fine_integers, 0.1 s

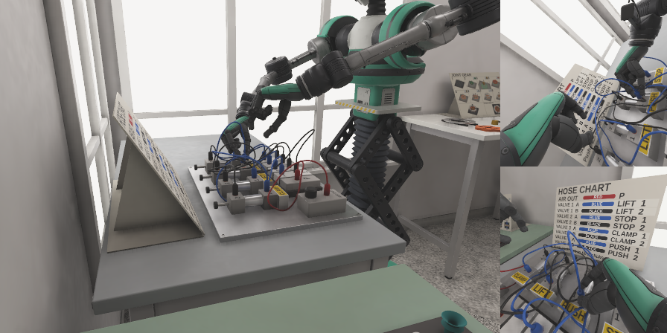R 560 193 84, -12 65 -76, 98 18 1, 2, tips 9 33 124, 17 55 126, 6 45 63, -11 43 56, -22 42 51. L 559 344 195, 41 -8 -91, -71 60 -37, 14, tips 15 -26 124, 15 -68 125, 7 -43 74, -10 -40 66, -22 -39 60. Base. Camera 825 1113 365, -28 -91 -31, -95 30 0
56039,19344,8430,-16142,-19459,-6091,155,908,3336,12438,1678,5460,12591,627,4524,6270,-1055,4263,5601,-2194,4213,5127,55947,34388,19499,-12237,24864,-3645,1419,1486,-2624,12400,1518,-6758,12541,668,-4328,7368,-991,-4005,6588,-2161,-3917,5975,0,0,0

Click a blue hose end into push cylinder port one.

56534,19187,8744,-16373,-19046,-4927,0,1696,5299,11823,1986,3601,11802,625,4526,6262,-1070,4276,5574,-2199,4203,5164,55994,34410,19479,-12240,24868,-3643,1394,1486,-2638,12399,1466,-6790,12551,661,-4326,7376,-994,-3996,6586,-2141,-3919,5983,-10,-25,0
